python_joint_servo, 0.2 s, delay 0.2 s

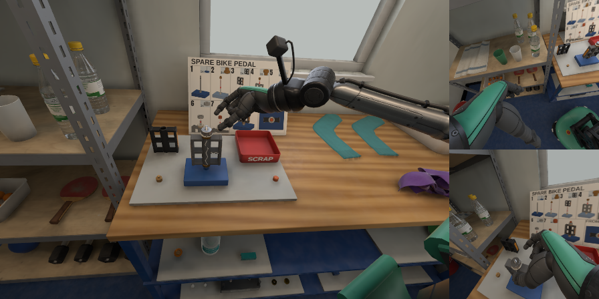R joints 99 92 -84 127 83 -38 75, 502 -239 1059, 23 72 -66, 95 -32 -1, 38, tips 15 11 124, 14 83 126, 7 43 74, -10 40 66, -22 39 60. L joints 92 71 -34 96 103 -115 32, 400 345 1209, -31 -28 -91, -95 13 29, 96, tips 15 12 123, 21 -106 124, 4 -106 125, -13 -107 122, -28 -104 102. Torso joints 227. Base. Head -28 32. Camera 142 -43 1288, 67 -40 -63, -47 -88 7
right.servo_j([1.724, 1.611, -1.470, 2.209, 1.452, -0.662, 1.309])
right.gripper.move(0.038)
right.move_thumb(0.015, 0.011, 0.124)
right.move_index(0.014, 0.083, 0.126)
right.move_middle(0.007, 0.043, 0.074)
right.move_ring(-0.010, 0.040, 0.066)
right.move_little(-0.022, 0.039, 0.060)
left.servo_j([1.610, 1.239, -0.586, 1.673, 1.791, -2.010, 0.562])
left.gripper.move(0.096)
left.move_thumb(0.015, 0.012, 0.123)
left.move_index(0.021, -0.106, 0.124)
left.move_middle(0.004, -0.106, 0.125)
left.move_ring(-0.013, -0.107, 0.122)
left.move_little(-0.028, -0.104, 0.102)
torso.move(0.227)
base.move(0.000, 0.000, 0.000)
head.move(-0.490, 0.551)

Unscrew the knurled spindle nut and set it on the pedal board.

right.servo_j([1.710, 1.526, -1.466, 2.195, 1.349, -0.675, 1.439])
right.move_thumb(0.015, 0.010, 0.124)
right.move_index(0.014, 0.084, 0.126)
right.move_little(-0.021, 0.039, 0.059)
